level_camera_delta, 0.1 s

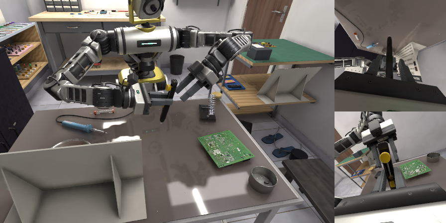R 12 329 552, 94 18 29, 27 12 -95, 22. L 58 315 568, -70 67 -23, 31 0 -95, 47. Base. Camera 1242, 2 57 82, 100 -3 0

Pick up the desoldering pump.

R492489497493497478479 L499500499500500501500 B500500500
